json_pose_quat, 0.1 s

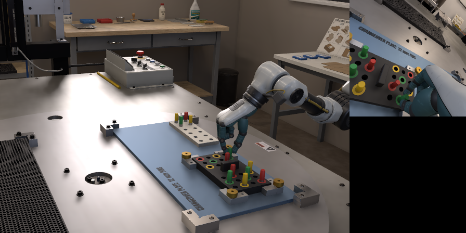R 568 -392 59, 0 0 -100, 86 -51 0, 2, tips 15 35 124, 16 58 126, 7 45 63, -10 42 56, -22 42 51. Base. Camera 1425 316 533, -64 -70 -33, -75 67 4
{"arm": {"position": [0.568, -0.392, 0.059], "rotation": [0.001, 0.868, 0.496, 0.001], "gripper": 0.002, "thumb": [0.015, 0.035, 0.124], "index": [0.016, 0.058, 0.126], "middle": [0.007, 0.045, 0.063], "ring": [-0.010, 0.042, 0.056], "little": [-0.022, 0.042, 0.051]}, "base": [0.000, 0.000, 0.000]}

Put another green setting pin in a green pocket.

{"arm": {"gripper": 0.006, "thumb": [0.015, 0.031, 0.124], "index": [0.015, 0.062, 0.126], "middle": [0.007, 0.044, 0.063], "ring": [-0.011, 0.043, 0.056], "little": [-0.021, 0.041, 0.051]}}
